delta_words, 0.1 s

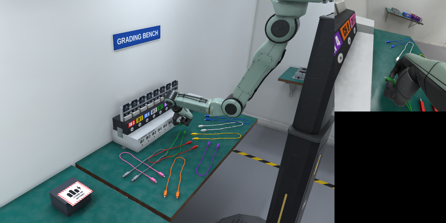R 90 814 1449, -21 96 18, 90 12 42, 1, tips 23 40 128, 25 66 131, 8 54 76, -14 52 67. Base. Camera 860, 1 45 90, 100 -2 0

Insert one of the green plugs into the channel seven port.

R right 17 up 6 away 11 tipnear 4 ccw 7 tipleft 3 close 1t502512495i502490494m500500501r500500500 B500500500
